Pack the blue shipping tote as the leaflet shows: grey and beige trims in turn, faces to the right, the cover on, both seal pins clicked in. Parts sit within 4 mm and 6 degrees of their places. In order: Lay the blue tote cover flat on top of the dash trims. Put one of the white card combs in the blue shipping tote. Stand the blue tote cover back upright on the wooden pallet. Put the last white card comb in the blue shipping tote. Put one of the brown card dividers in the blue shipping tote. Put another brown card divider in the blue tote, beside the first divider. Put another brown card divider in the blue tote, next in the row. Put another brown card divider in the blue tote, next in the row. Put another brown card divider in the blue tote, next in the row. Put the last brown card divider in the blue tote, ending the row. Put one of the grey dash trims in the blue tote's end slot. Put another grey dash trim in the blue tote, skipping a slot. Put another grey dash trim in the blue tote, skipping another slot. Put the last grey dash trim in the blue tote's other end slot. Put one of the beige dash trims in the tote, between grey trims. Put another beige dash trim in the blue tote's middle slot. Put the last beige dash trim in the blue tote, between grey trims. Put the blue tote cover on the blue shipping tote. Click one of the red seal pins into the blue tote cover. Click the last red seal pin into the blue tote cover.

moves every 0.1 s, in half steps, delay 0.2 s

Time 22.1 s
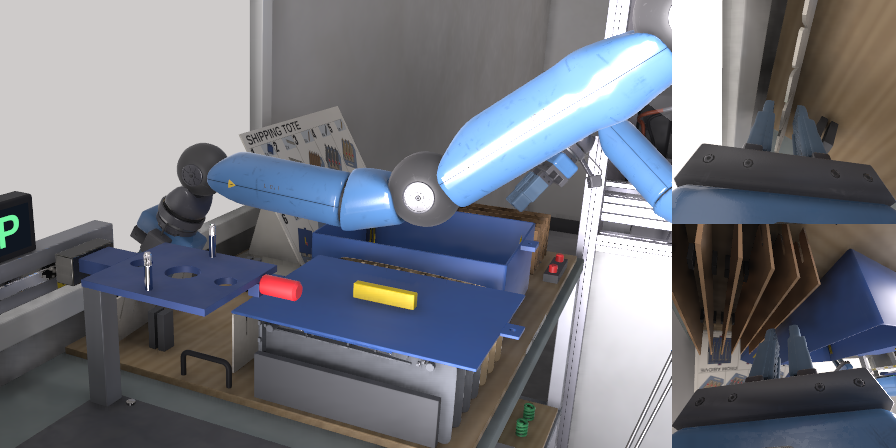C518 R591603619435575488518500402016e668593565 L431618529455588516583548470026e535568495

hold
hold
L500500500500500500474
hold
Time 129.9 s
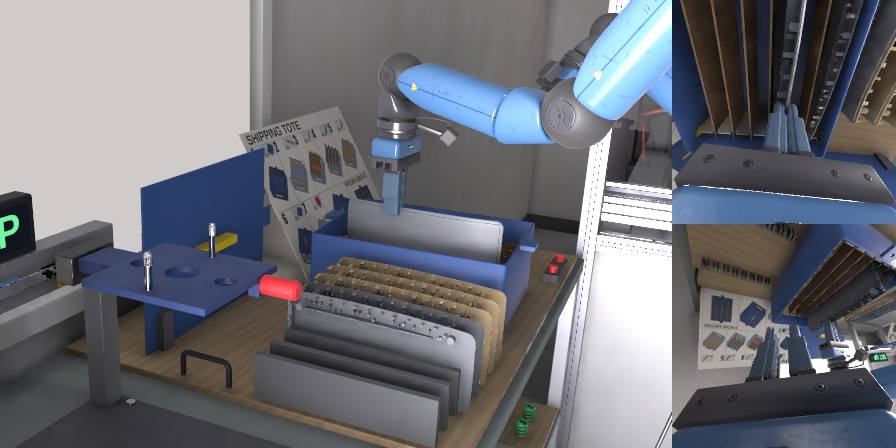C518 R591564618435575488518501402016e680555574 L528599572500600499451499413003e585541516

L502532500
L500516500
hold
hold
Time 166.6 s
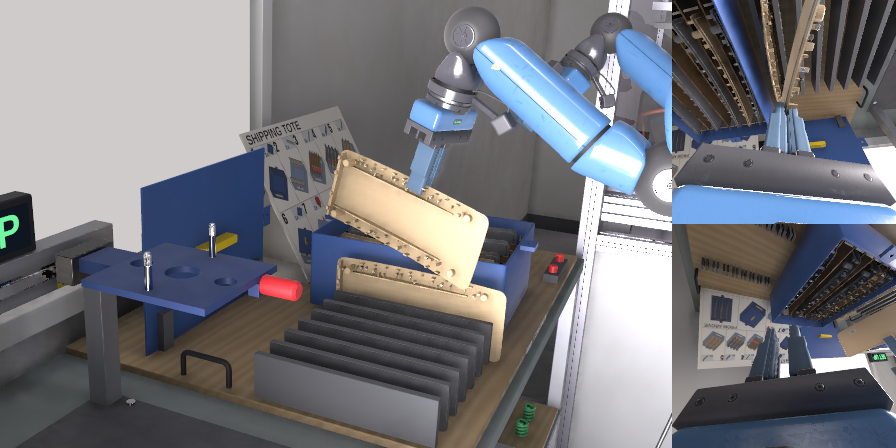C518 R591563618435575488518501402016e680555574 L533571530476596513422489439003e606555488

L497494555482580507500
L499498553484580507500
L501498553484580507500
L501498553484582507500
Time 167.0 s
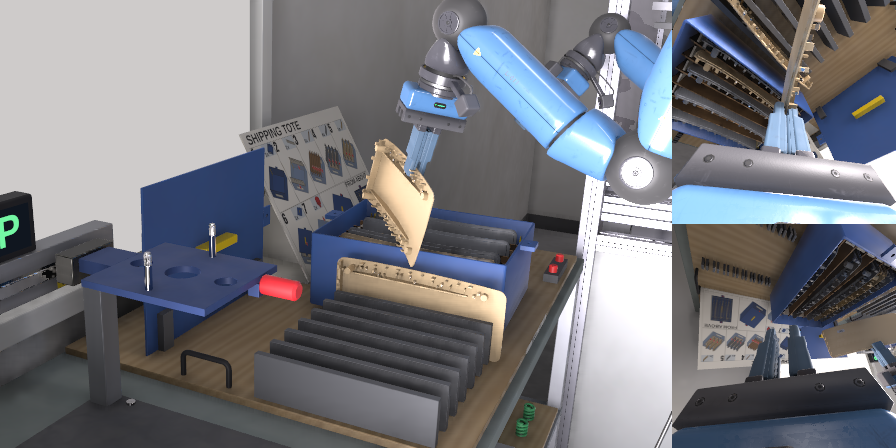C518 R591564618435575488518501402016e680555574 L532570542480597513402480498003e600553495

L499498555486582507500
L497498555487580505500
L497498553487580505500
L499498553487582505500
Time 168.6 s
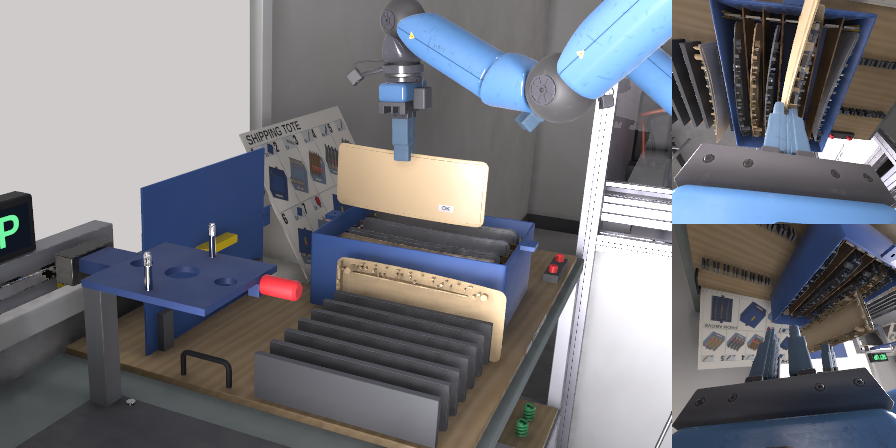C518 R591564619435575488518500402016e680555574 L532574581507600495549501587003e580533525

hold
L509502494500500502500
L518506489501500504500
L528508485503498507500
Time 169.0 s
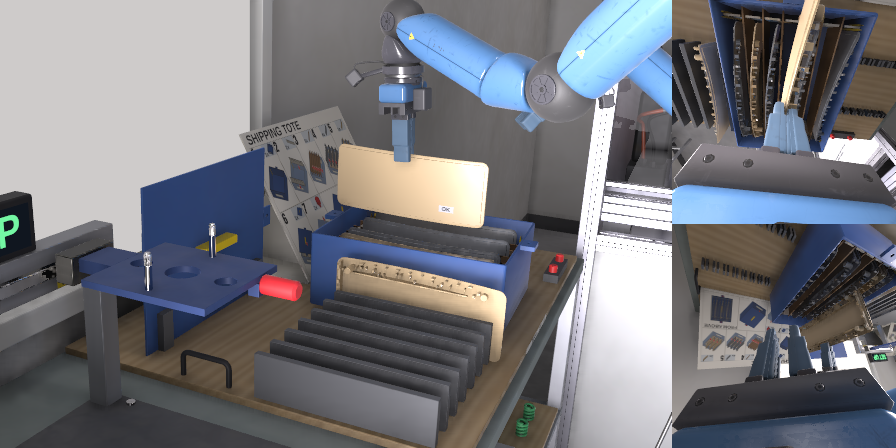C518 R591564618435575488518500402016e680555574 L533574580506600496549501587003e581534525

L532508482503498507500
L535510481502498509500
L535510481502498509500
L528508485503498507500
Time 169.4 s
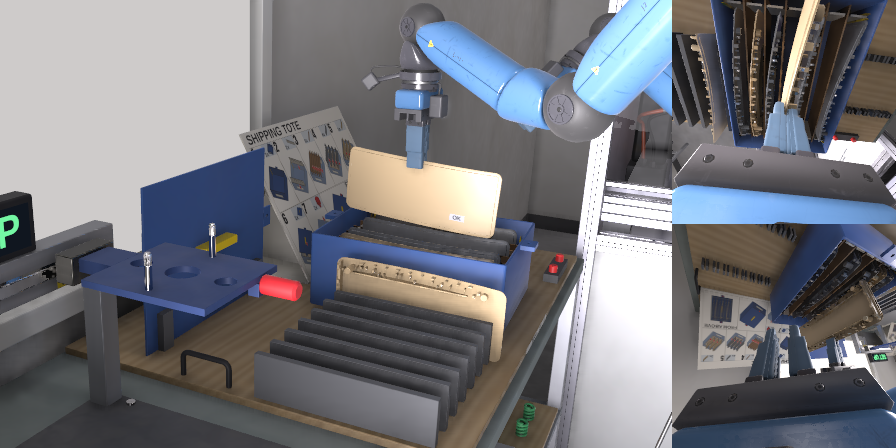C518 R591564618435575488518500402016e680555574 L539577576500600498548502588003e588541519

L520506490501498504500
L511504494
L503500496500500500500
hold
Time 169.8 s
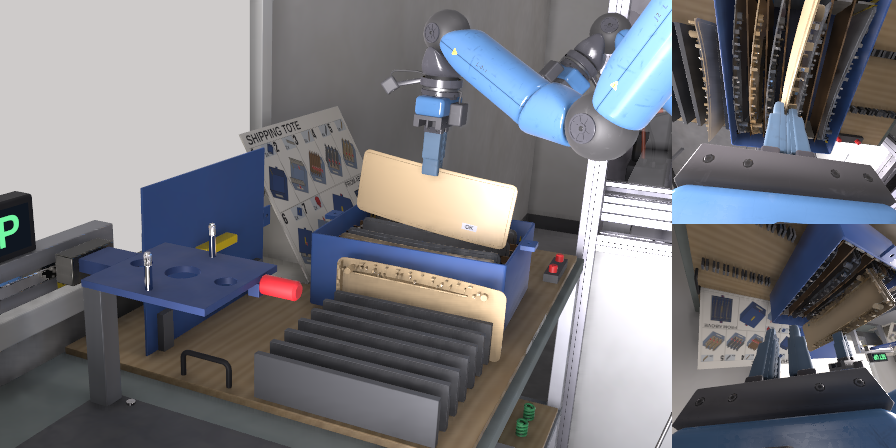C518 R591564618435575488518501402016e680555574 L544578574496600499546503589003e593545515

hold
L495514503497500493500
L491530506495500487500
L489542506497500485500
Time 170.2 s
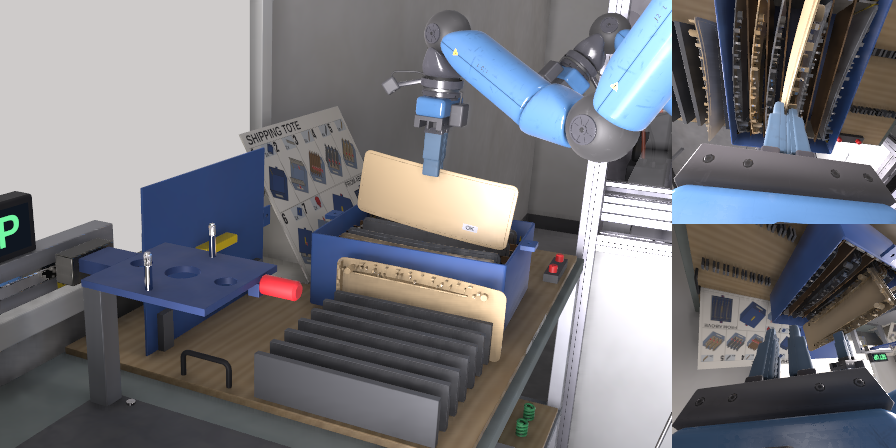C518 R591564618435575488518501402016e680555574 L543580574498600498547503588003e592545516

L491552504498500489500
L495560503
L500566502
L502572498500500500500
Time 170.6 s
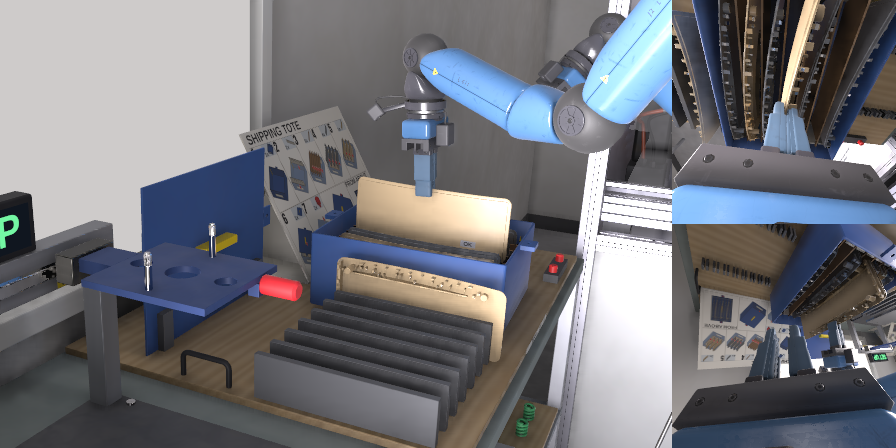C518 R591564619435575488518500402016e680555574 L541591575506600496547501588003e589543517

L502570498
L500556500
L500540502
L500520502
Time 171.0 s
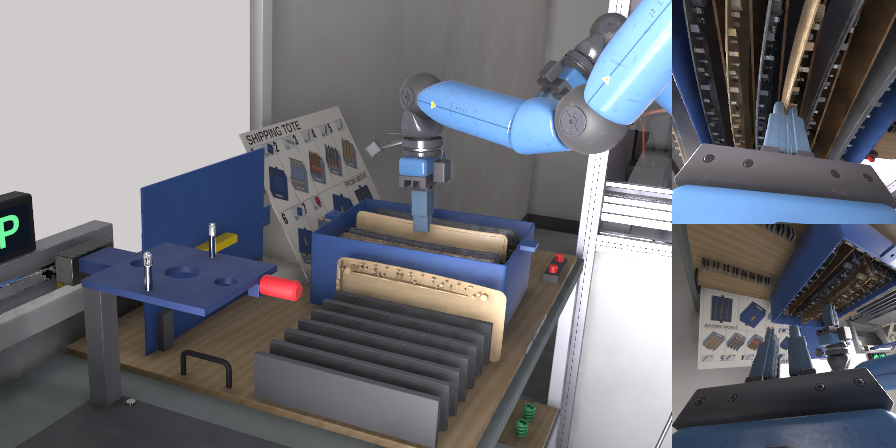C518 R591564618435575488518501402016e680555574 L542606575507600495547501588003e590543517

hold
hold
L502500498500500500510
hold
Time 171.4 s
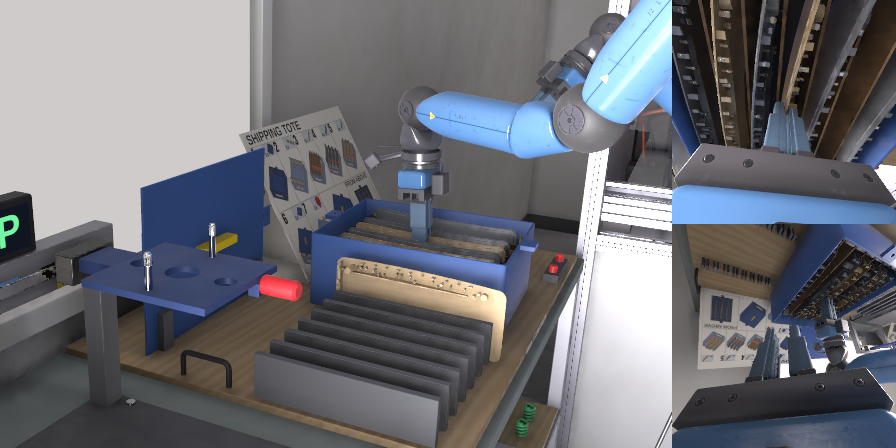C518 R591564618435575488518501402016e680555574 L541609575506600496547501588003e589543517

hold
hold
hold
hold
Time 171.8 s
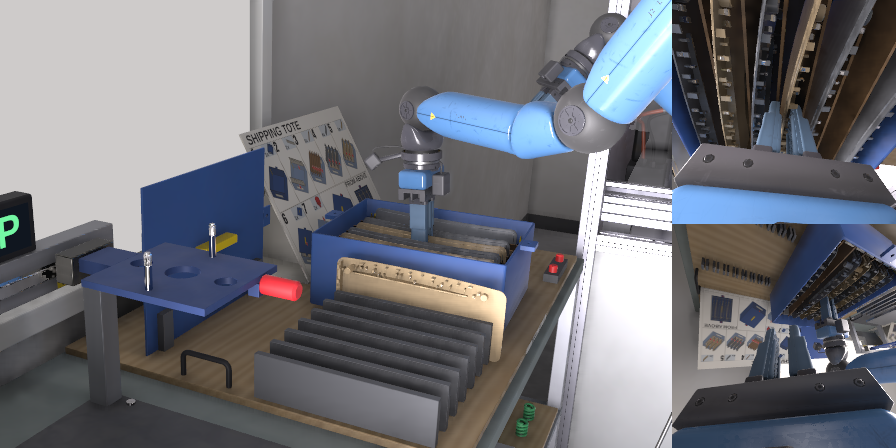C518 R591564618435575488518501402016e680555574 L542609575506600495547501588013e590543517

L500482500500500500507
L498462498500498500500
L500438492500484502500
L499424484498466502500
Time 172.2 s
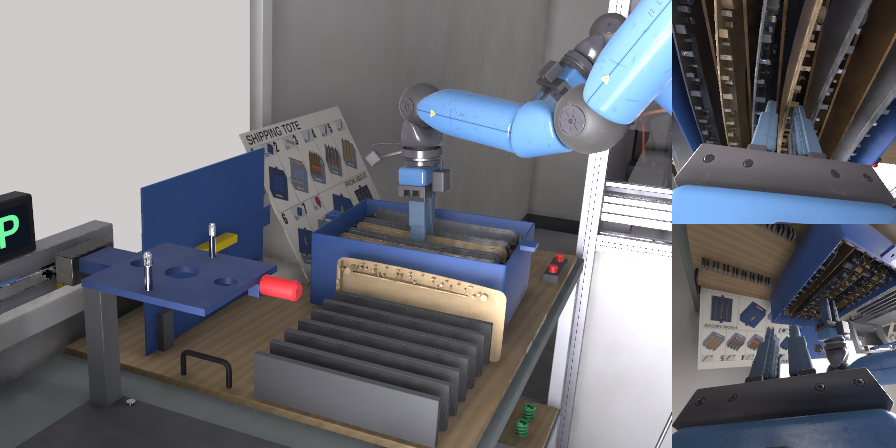C518 R591564618435575488518500402016e680555574 L541605575506600496546501589020e590543517

L496434471497442504500
L496456460495418505500
L495476452495404505500
L494490450497400505500
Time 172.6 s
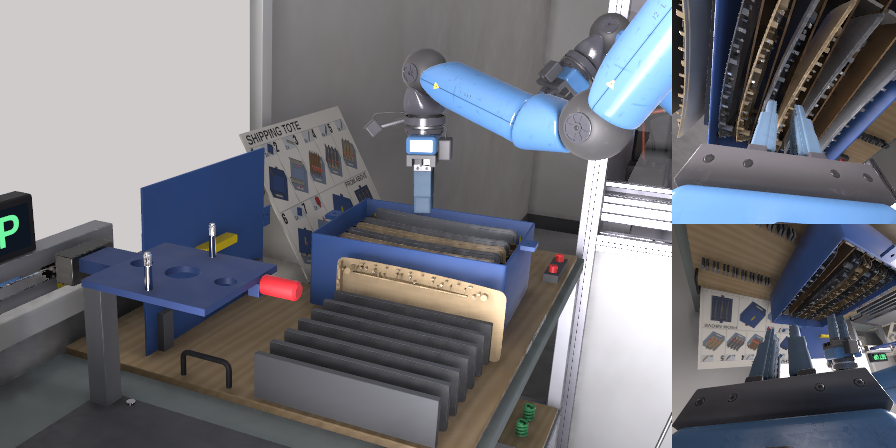C518 R591564618435575488518500402016e680555574 L541592569505600496505503600020e591545513

L495498452497400504500
L496500450497398504500
L496500450497398504500
L494500452497398504500
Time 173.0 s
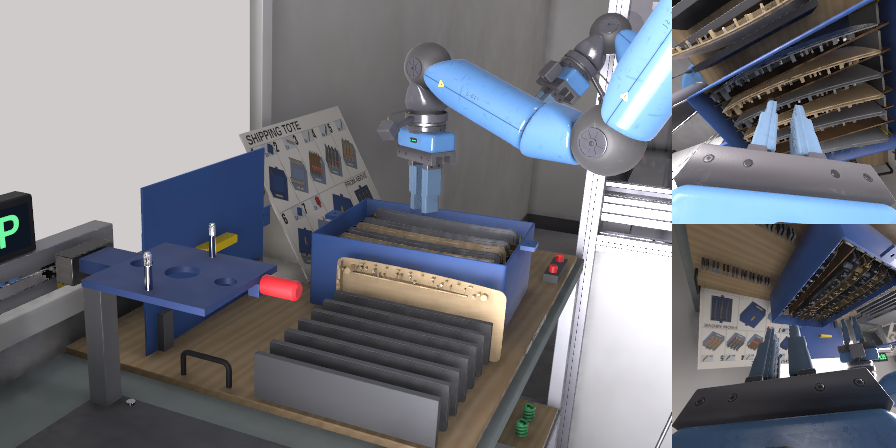C518 R591564618435575488518500402016e680555574 L540590558504600498433504575020e594549506

L494500452497400504500
L496500450497400504500
L496500450497398504500
L495502452499398504500
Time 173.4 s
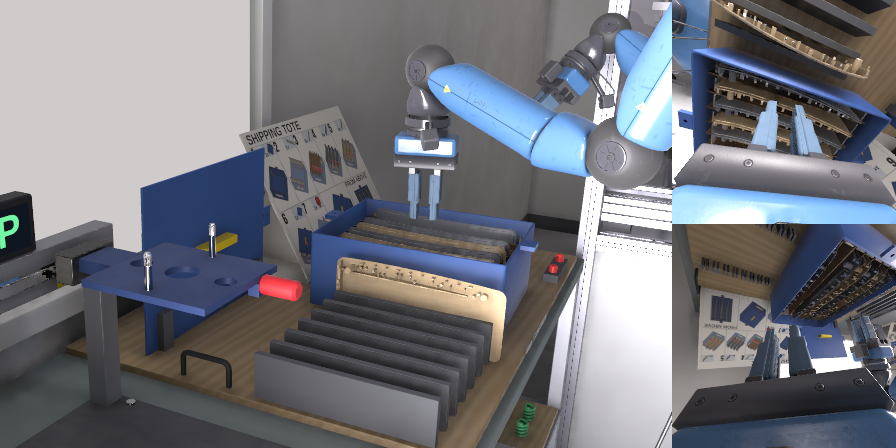C518 R591564618435575488518500402016e680555574 L538590547502600499400502506020e597552499

L494504452500398502500
L494512452500402502500
L496530458500416502500
L498544469500434502500
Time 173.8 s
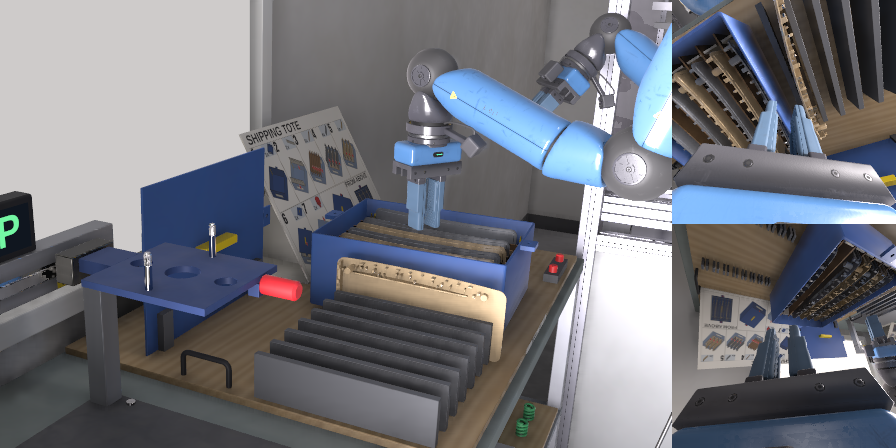C518 R591564618435575488518501402016e680555574 L537592537501600499424500434020e601554494

L498546481500460502500
L500538492500484500500
L500522498500496500500
hold
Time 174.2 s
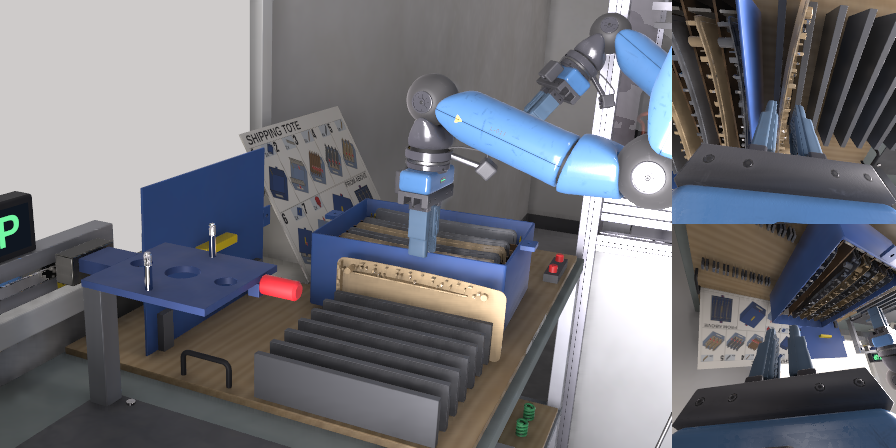C518 R591564618435575488518501402016e680555574 L537601532500600500450500413020e604555491

hold
hold
L500514500
L500530500
L500536500502498500500
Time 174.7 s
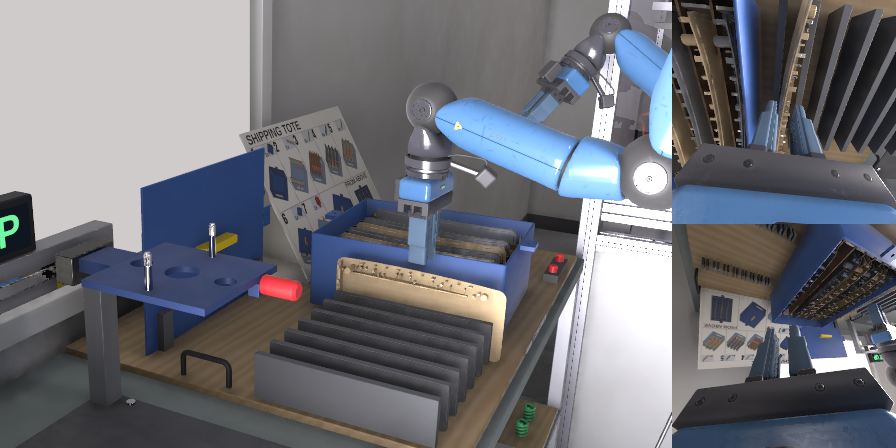C518 R591564618435575488518501402016e680555574 L537602532500600500450500413020e604555491

L500534500
L500520498500500500500
hold
hold
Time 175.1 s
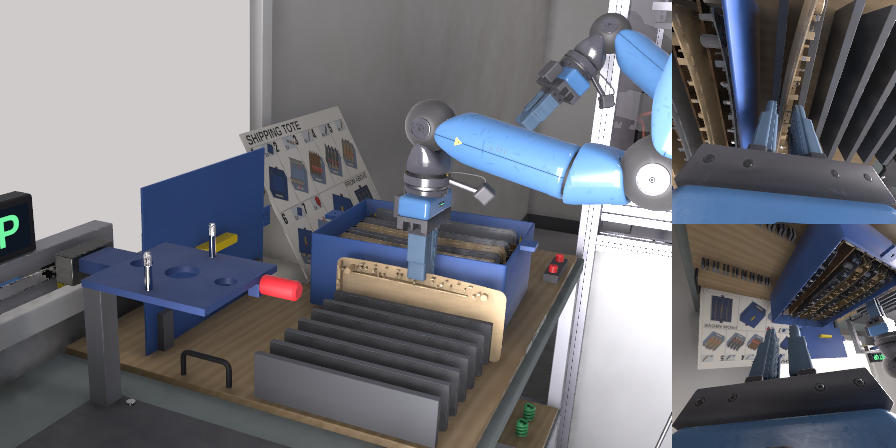C518 R591564618435575488518501402016e680555574 L537610532500600500451500413020e605555490

L500500502500500500480
hold
L500498500
hold
hold
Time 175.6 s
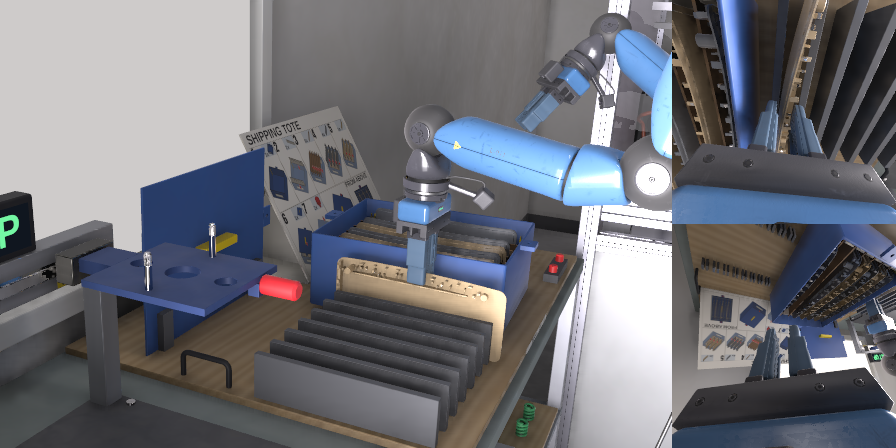C518 R591564618435575488518501402016e680555574 L537610532500600500451500413015e605555490

hold
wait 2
L500482500
L500460500
L500426500
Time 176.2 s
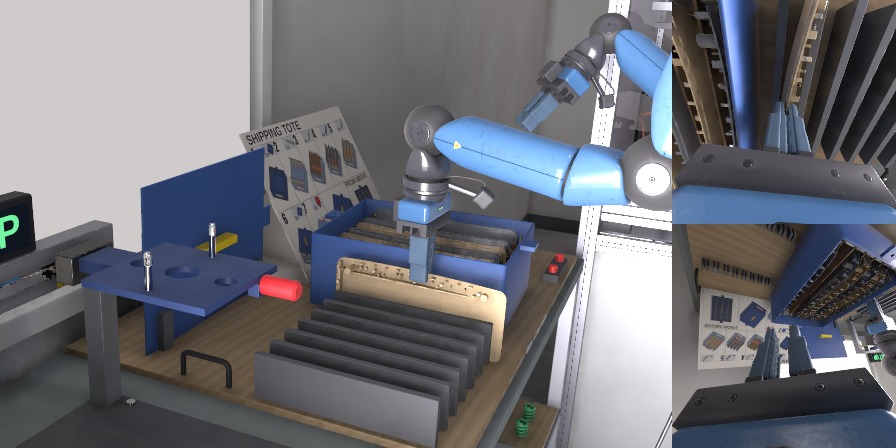C518 R591564618435575488518501402016e680555574 L537610532500600500451500413004e605555490

L500396500502502502500
L497378505511508518500
L495374515518516532500
L500390531516538534500
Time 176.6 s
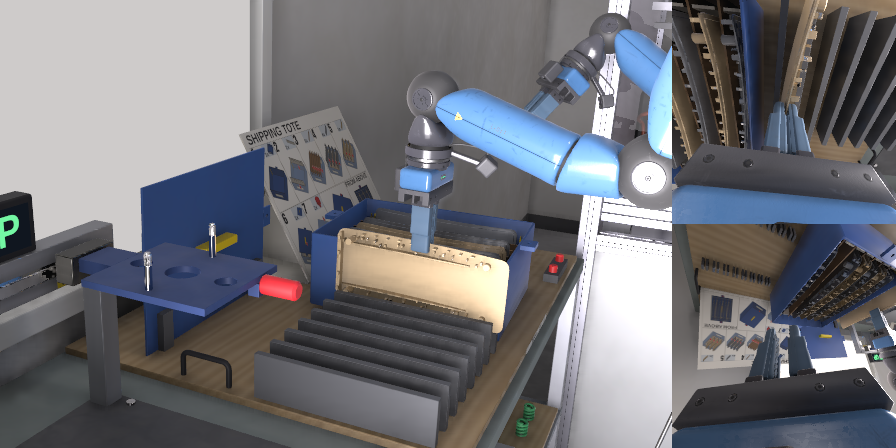C518 R591564618435575488518500402016e680555574 L536591532497600502450500414004e604555490

L505412546508560532500
L510440553497572524500
L511462555489578516500
L511478557485580513500
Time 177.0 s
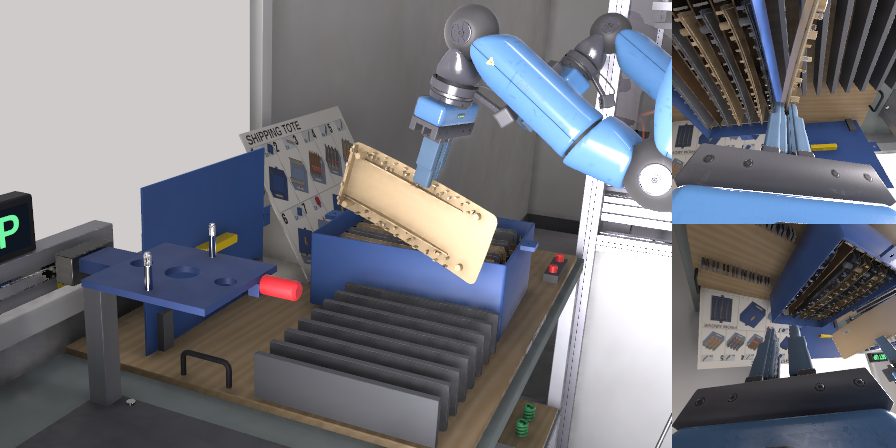C518 R591563618435575488518501402016e680555574 L537569540477596516424492436004e605555492

L511486555485578513500
L513492554485578513500
L515496554485580513500
L515498554485580513500
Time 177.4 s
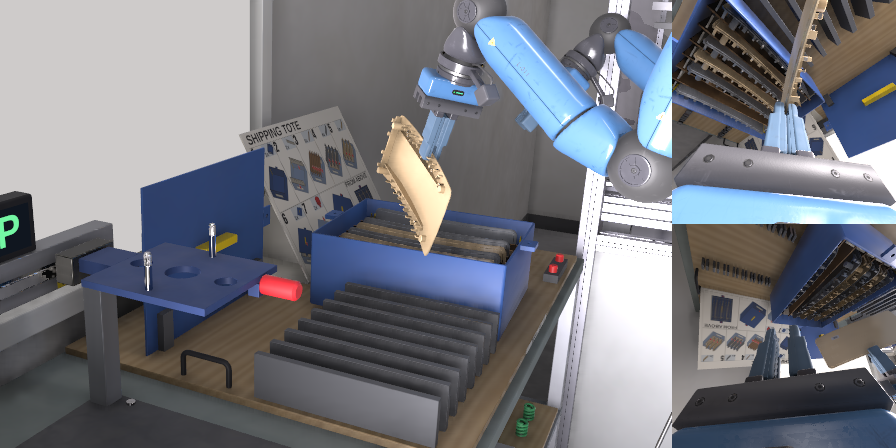C518 R591564619435575488518500402016e680555574 L539565552478596519403479492004e602553498

L513498554485578513500
L513498554485578513500
L513498554487578514500
L514498552487578514500
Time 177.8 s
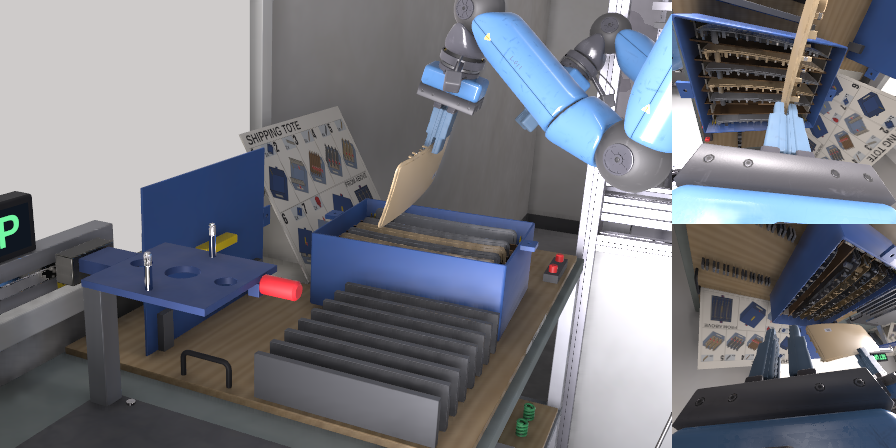C518 R591564618435575488518501402016e680555574 L542565565480596520419472552004e599551504

L514498552485578513500
L514498552483578511500
L514500550482578507500
L515502548479576502500
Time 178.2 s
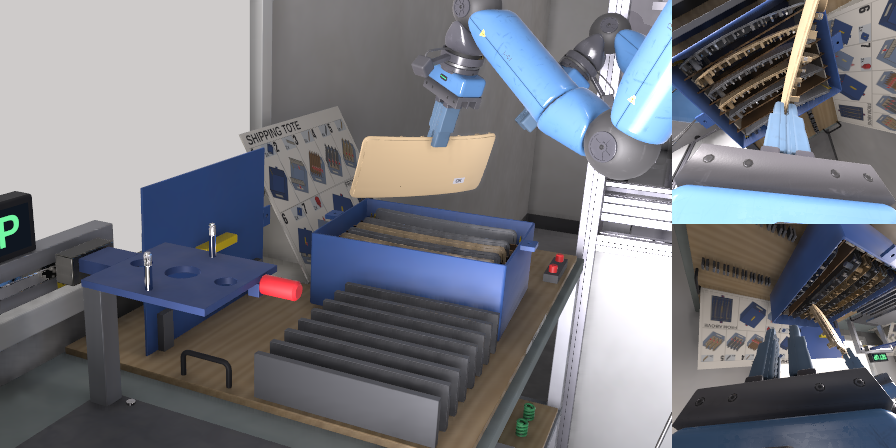C518 R591564618435575488518501402016e680555574 L545565576483597520467475591004e597548511

L515504546478574500500
L516518540476568495500
L514532531477558491500
L509536518484536491500
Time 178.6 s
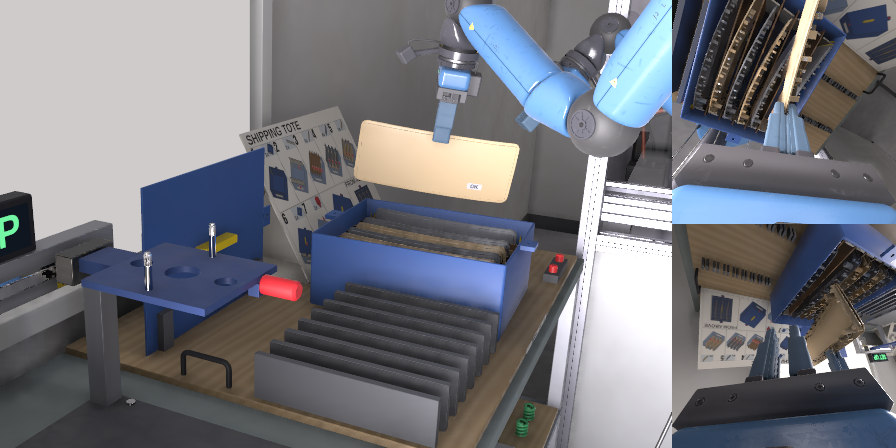C518 R591564618435575488518501402016e680555574 L548566587492599511523491597004e593541522

L505530507489516494500
L502518500495506497500
hold
L500498498
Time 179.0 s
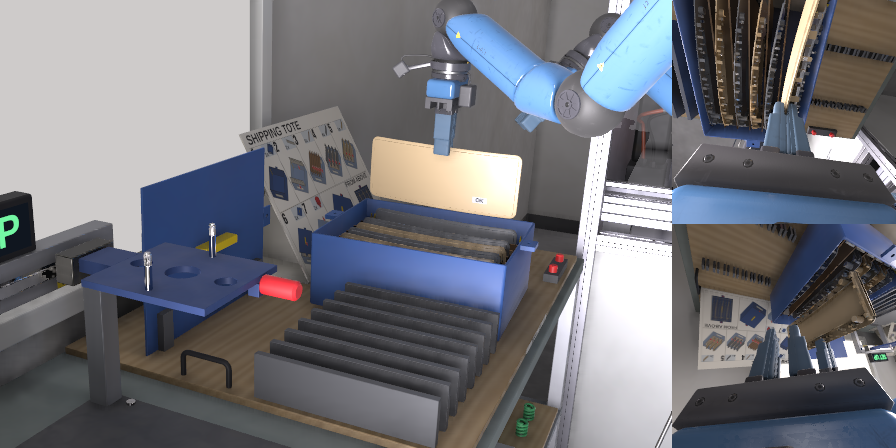C518 R591564619435575488518500402016e680555574 L550574591499600499546501589004e592538527

hold
L500500500
L500512500
L500526500500498500500
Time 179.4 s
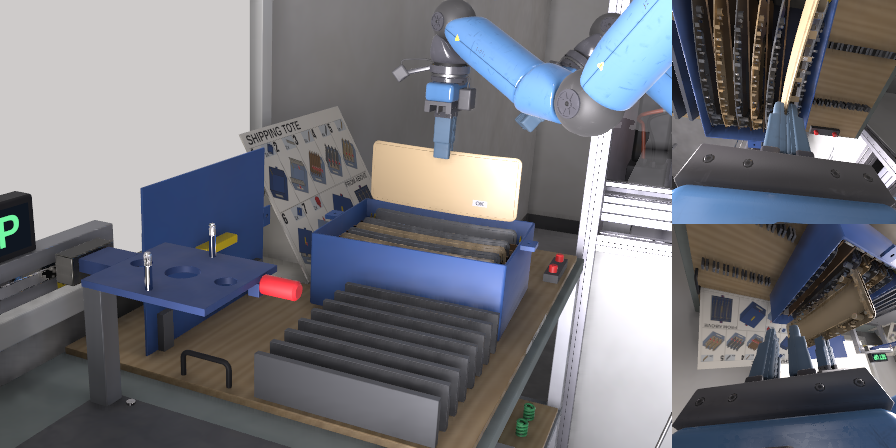C518 R591564618435575488518501402016e680555574 L550574591499600500546501589004e592538526

L500542498
L500554498
L500558498
L500556500
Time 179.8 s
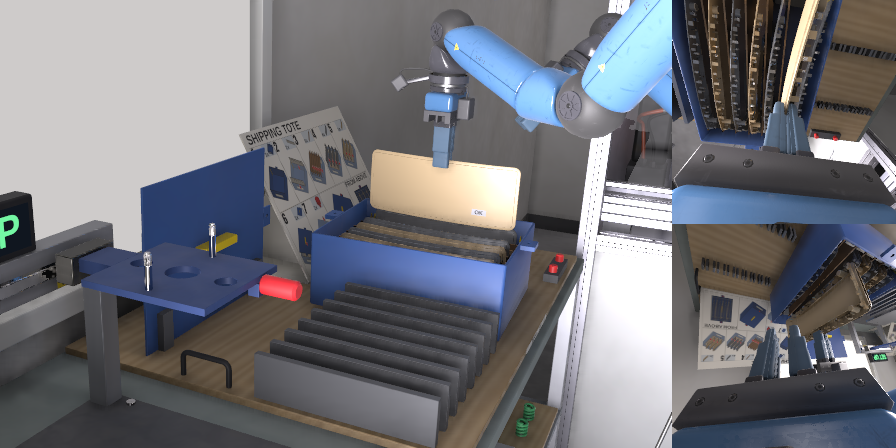C518 R591564618435575488518500402016e680555574 L550582591500600499545501589004e593540525

L502558502
L502562500
L502564500
L502562500
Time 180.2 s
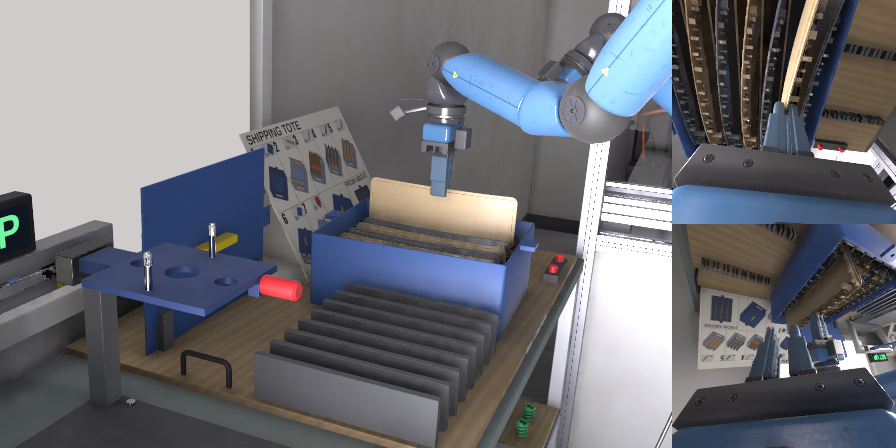C518 R591564618435575488518501402016e680555574 L550595591500600499545501589004e593541524

L502548500
L500534500
L500516500
hold
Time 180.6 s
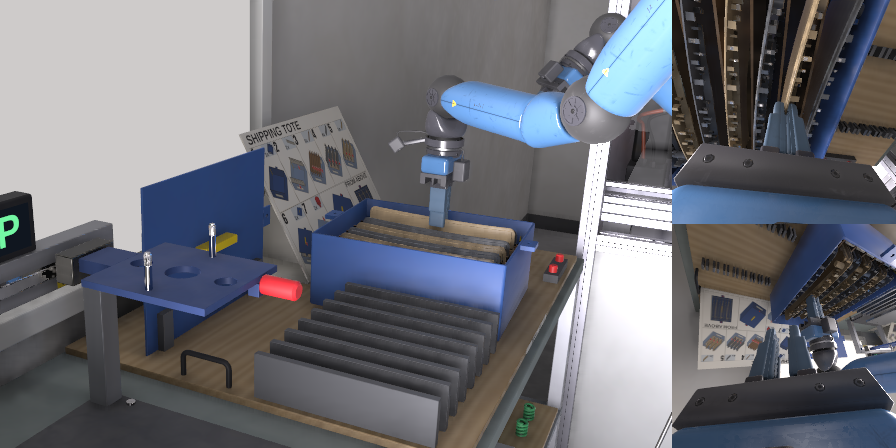C518 R591564618435575488518501402016e680555574 L550608591500600499545501589004e593540524

hold
L500500500500500500510
hold
hold
hold
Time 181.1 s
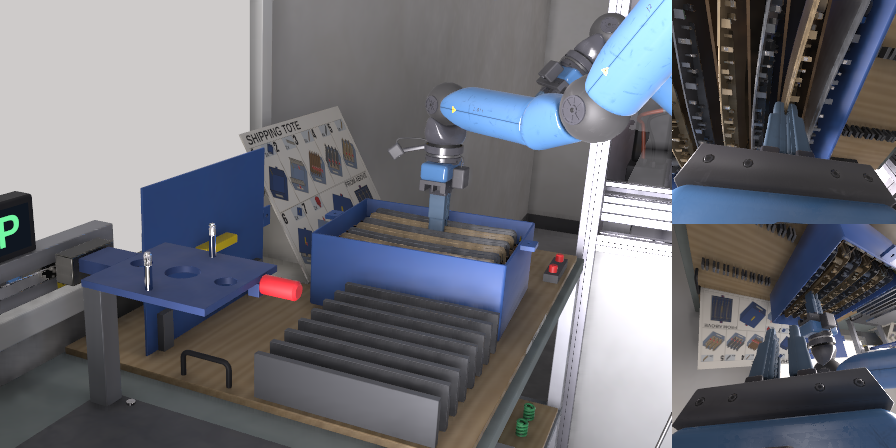C518 R591564618435575488518501402016e680555574 L550609591500600499545501589004e593540524

hold
hold
hold
hold
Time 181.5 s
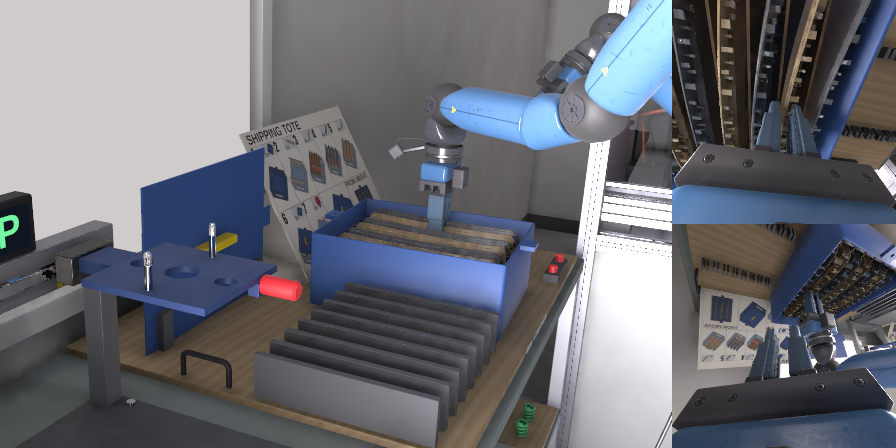C518 R591564618435575488518500402016e680555574 L550609591500600499545501589014e593540524

hold
hold
hold
hold
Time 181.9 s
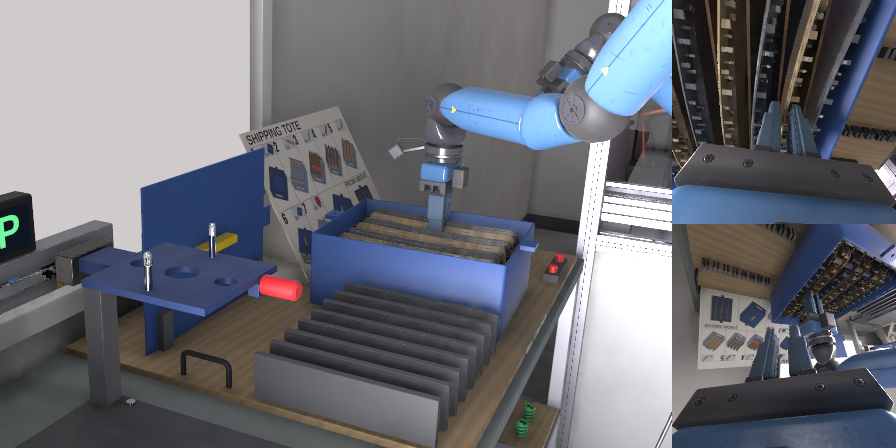C518 R591564618435575488518501402016e680555574 L550609591500600499545501589014e593540524

L500482500500500500540
L498460500500498502540
L491428494502490502540
L480404488503478505540
L455408472508452512540
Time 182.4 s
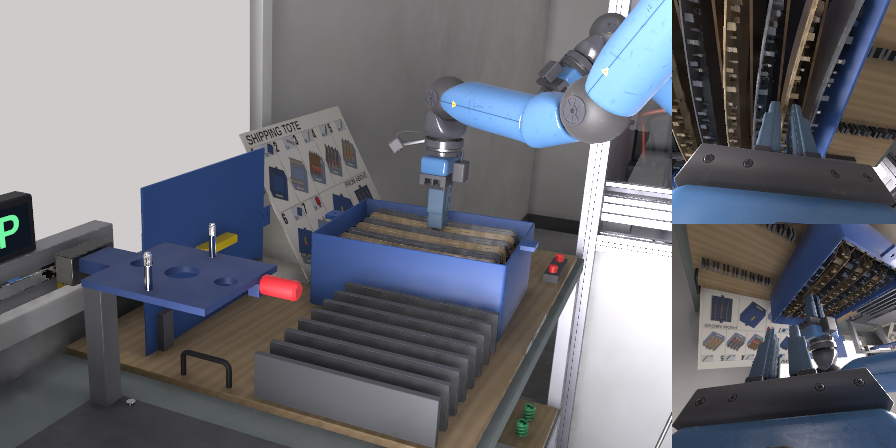C518 R591564618435575488518500402016e680555574 L550603591499600499544501590014e594541523

L429424459513426517540
L414452450521412519540
L407478446527406518538
L405492446532404515500
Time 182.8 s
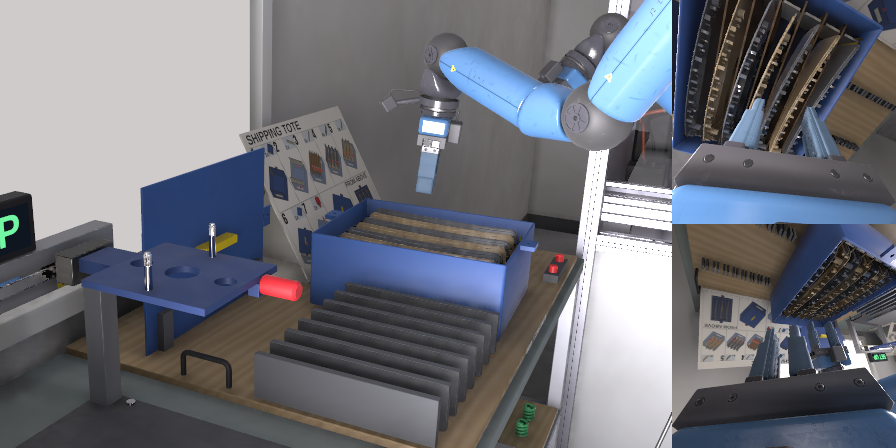C518 R591564618435575488518500402016e680555574 L538584584488599505502495600064e592544517

L407496446536406513500
L409498447540408512500
L409498447545408511500
L407496446549410508500
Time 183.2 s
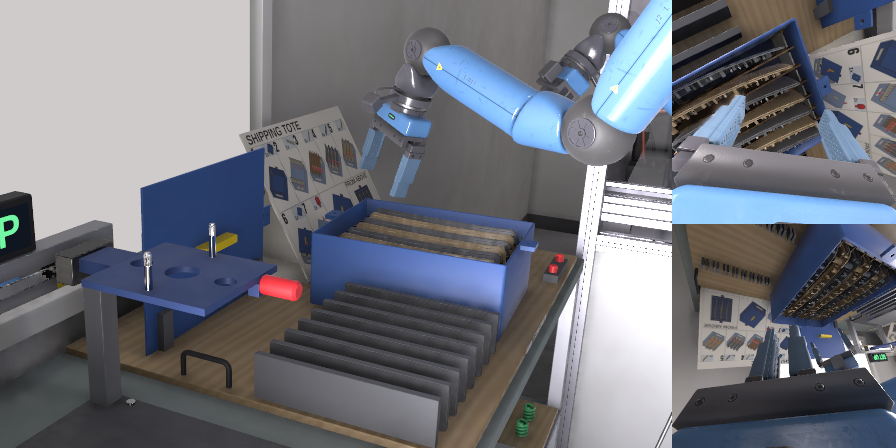C518 R591564618435575488518500402016e680555574 L517582572470594515438469572094e591547508

L407496446554414507500
L408496449556418503500
L410496449561422502500
L412496449563426501500
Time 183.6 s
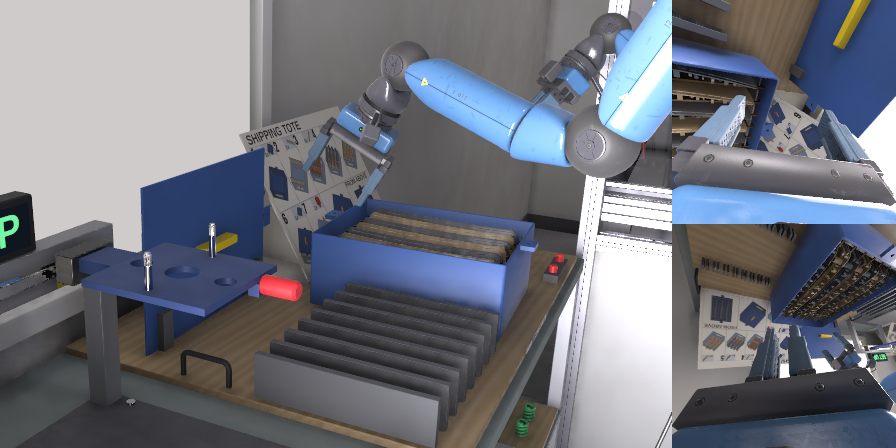C518 R591564618435575488518501402016e680555574 L497582561452584523414450502094e589548501

L415498448566428499500
L416506450568434498500
L422522453566442497500
L436548462556454497500
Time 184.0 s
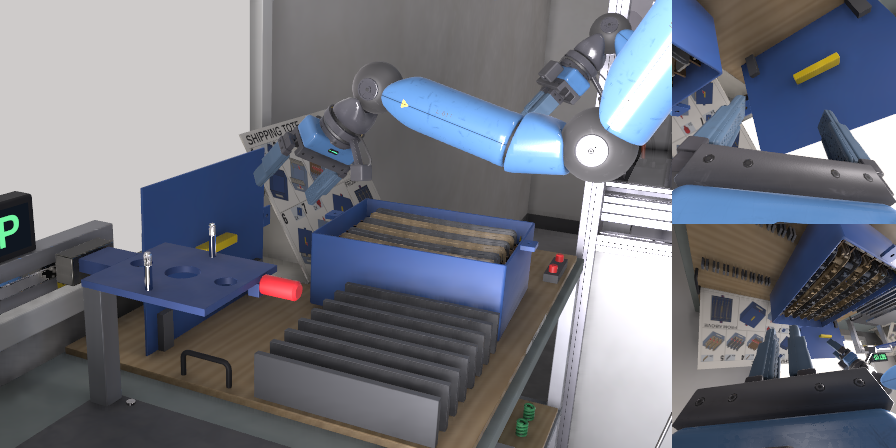C518 R591564618435575488518501402016e680555574 L477581549437571530432467434094e585548496

L454568474541468498500
L477564485523482499500
L493546494508494500500
L502522500
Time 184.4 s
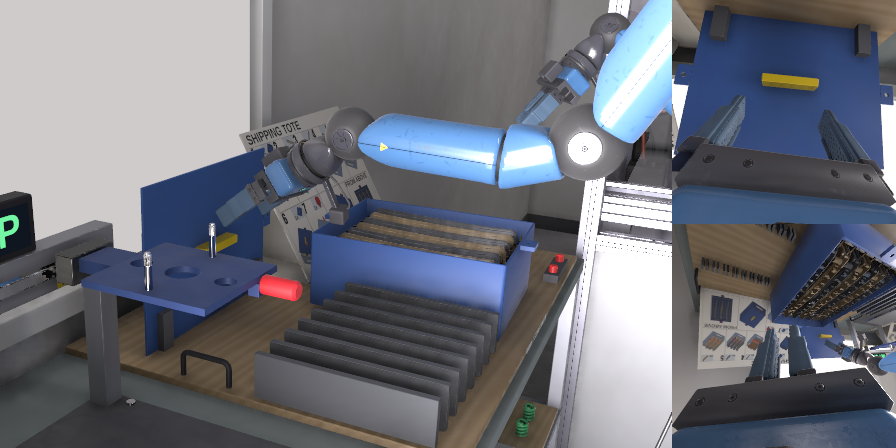C518 R591564618435575488518501402016e680555574 L464593542428561534456498410094e581546495

L504506501
hold
hold
hold
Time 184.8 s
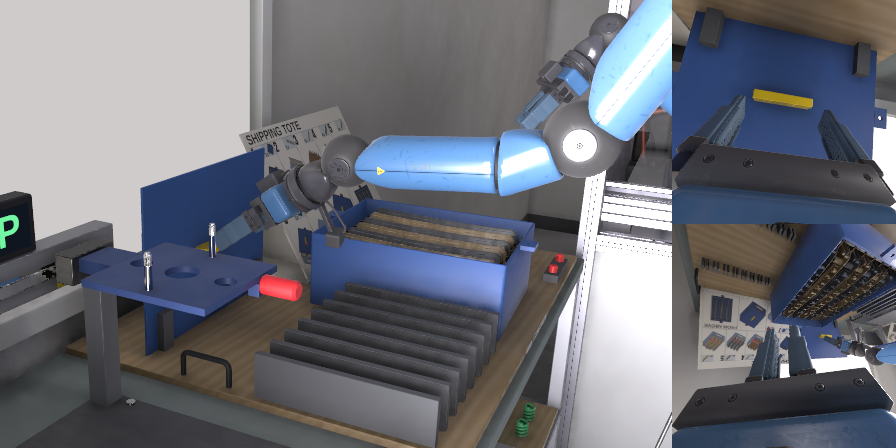C518 R591564618435575488518501402016e680555574 L464597541428560534457500410094e580546495

hold
L500500502
L500500502
hold
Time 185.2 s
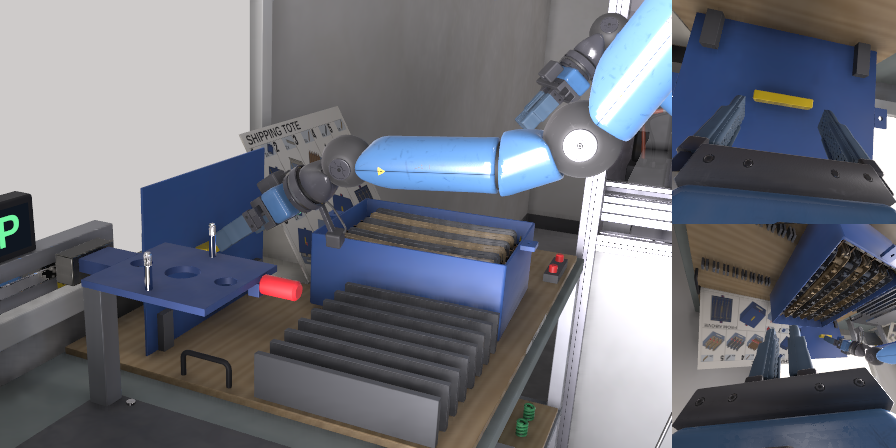C518 R591564618435575488518501402016e680555574 L464597541428560534457500410094e580546495

hold
L491506504
L482514509
L473522513502500500500
L469526514
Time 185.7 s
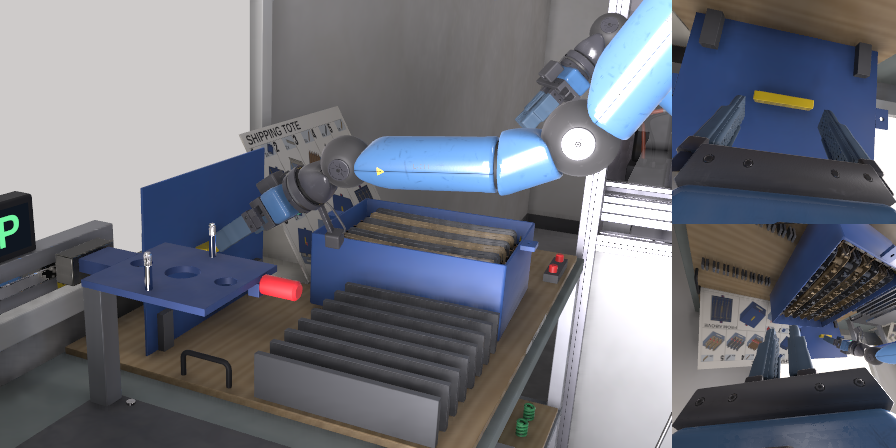C518 R591563618435575488518501402016e680555574 L463598542428560534457500410094e577544496

L473522513
L482514509
hold
L500500500
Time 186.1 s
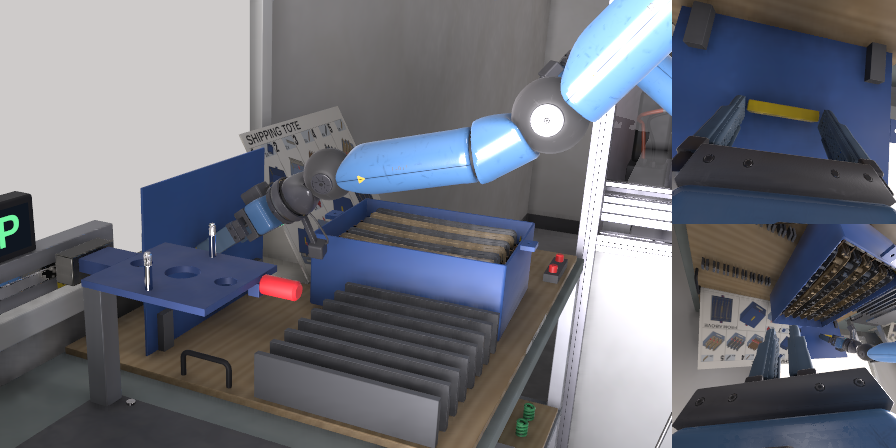C518 R591564618435575488518501402016e680555574 L457603545428560535457501410094e568537500

hold
L500498500500500500460
L500500500500500500460
L500500500500500500460
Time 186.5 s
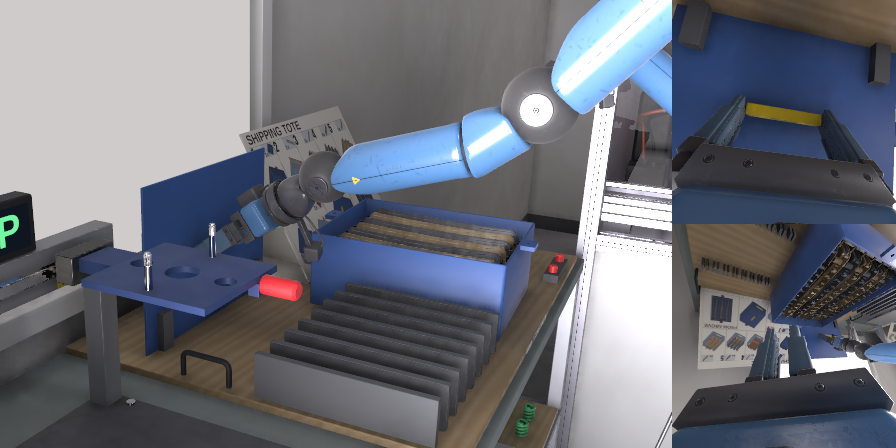C518 R591564618435575488518501402016e680555574 L456604545428560535457500410094e567536500

L500500500500500500490
L500500500500500500490
L500500500500500500490
hold
hold
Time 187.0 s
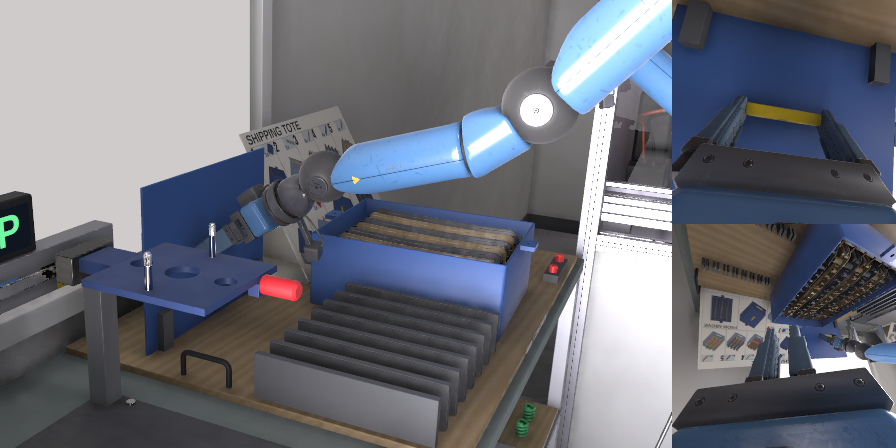C518 R591564618435575488518501402016e680555574 L456604545428560535457500410090e567536500

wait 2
L500482500
L500458500
L500418500
L502384498
